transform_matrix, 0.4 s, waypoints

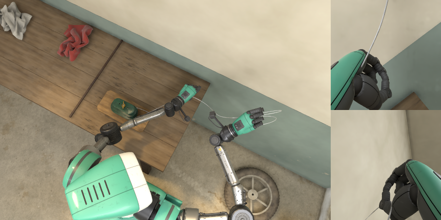R 583 -363 575, 79 -61 -9, 6 -6 100, 0, tips 17 40 106, 19 50 107, 6 45 63, -10 43 56, -22 42 51. L 736 -53 135, 68 -22 -70, -67 21 -71, 0, tips 17 -43 107, 20 -51 108, 7 -45 63, -10 -43 56, -22 -42 51. Base. Camera -7 -182 1776, 32 13 -94, 46 -89 3
right matrix: 0.616 0.065 0.785 0.583 0.788 -0.059 -0.613 -0.363 0.007 0.996 -0.087 0.575; gripper: 0.000; thumb: 0.017 0.040 0.106; index: 0.019 0.050 0.107; middle: 0.006 0.045 0.063; ring: -0.010 0.043 0.056; little: -0.022 0.042 0.051
left matrix: -0.300 -0.672 0.677 0.736 -0.954 0.208 -0.217 -0.053 0.005 -0.710 -0.704 0.135; gripper: 0.000; thumb: 0.017 -0.043 0.107; index: 0.020 -0.051 0.108; middle: 0.007 -0.045 0.063; ring: -0.010 -0.043 0.056; little: -0.022 -0.042 0.051
base: 0.000 0.000 0.000

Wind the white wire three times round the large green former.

right matrix: 0.604 0.100 0.791 0.593 0.797 -0.084 -0.598 -0.340 0.007 0.991 -0.131 0.545; thumb: 0.018 0.047 0.102; index: 0.021 0.044 0.104; middle: 0.006 0.044 0.063; little: -0.021 0.041 0.051
left matrix: -0.262 -0.699 0.665 0.794 -0.965 0.190 -0.180 0.029 -0.001 -0.689 -0.725 0.128; thumb: 0.020 -0.059 0.095; index: 0.022 -0.036 0.097; ring: -0.010 -0.042 0.056
